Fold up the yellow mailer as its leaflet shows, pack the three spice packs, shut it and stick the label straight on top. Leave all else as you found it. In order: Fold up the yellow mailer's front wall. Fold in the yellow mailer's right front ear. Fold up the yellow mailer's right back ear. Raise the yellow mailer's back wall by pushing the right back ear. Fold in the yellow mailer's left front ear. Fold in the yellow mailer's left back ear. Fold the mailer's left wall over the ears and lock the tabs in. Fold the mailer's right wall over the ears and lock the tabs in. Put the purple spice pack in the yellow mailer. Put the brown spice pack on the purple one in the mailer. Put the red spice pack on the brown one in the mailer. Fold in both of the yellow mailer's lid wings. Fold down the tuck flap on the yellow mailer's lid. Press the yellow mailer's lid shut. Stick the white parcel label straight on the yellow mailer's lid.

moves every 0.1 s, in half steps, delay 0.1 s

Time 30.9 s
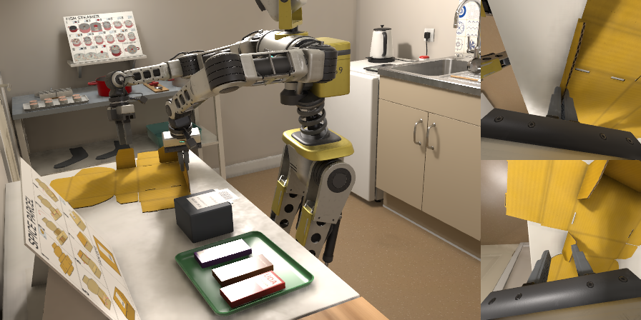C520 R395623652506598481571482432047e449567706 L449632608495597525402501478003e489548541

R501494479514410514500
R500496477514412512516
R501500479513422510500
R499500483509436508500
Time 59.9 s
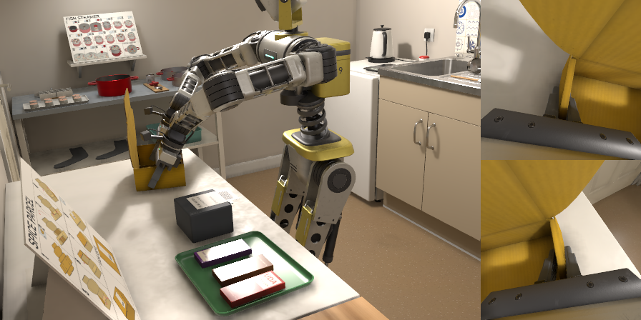C520 R415637650446584491484501599014e457574724 L424639594448585491483500599009e487560545

R498500501503500500495
R499500498502500499495
hold
hold
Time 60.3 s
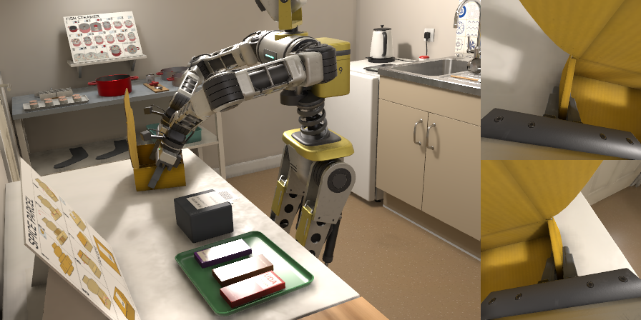C520 R415637650446584491484500599009e457574724 L424639594448585491483500599009e487560545

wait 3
R500504500500502500509
R500506500
R499510498
R502516499
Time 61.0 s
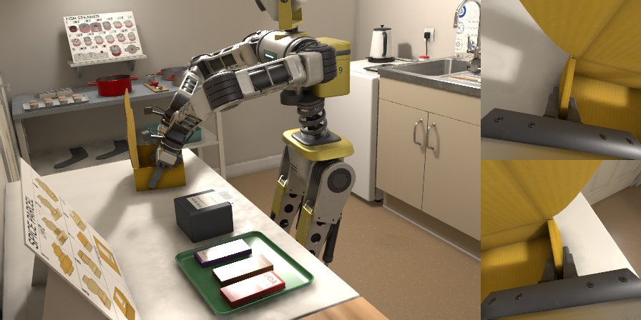C520 R415637650446584491484500599009e457574724 L424639594448585491483500599009e487560545

R502522499
R502526499
R500526500500500497509
R501526502
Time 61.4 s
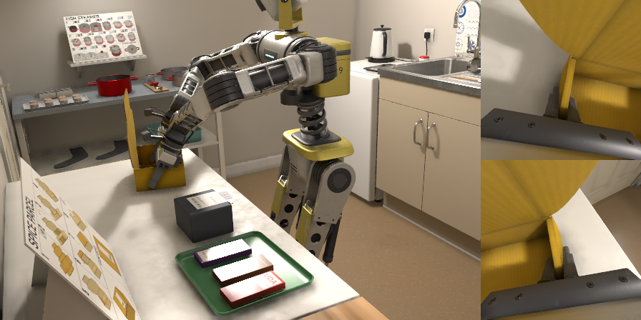C520 R415638650446583492484500599010e457575723 L424639594449585491483500599009e487560545

R500528500
R500530500
R500532500
R498536501
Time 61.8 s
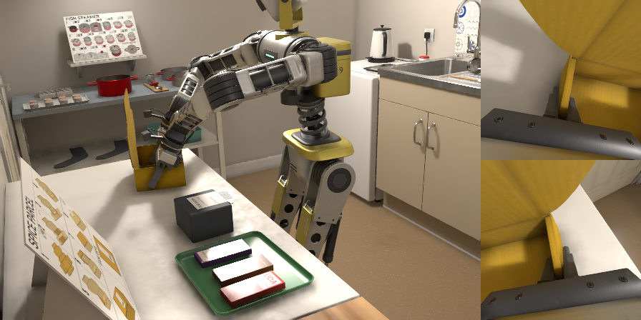C520 R415639650447585492484500599010e457575723 L424639594449585491483500599009e487560545

hold
R498534501498500504514
hold
hold
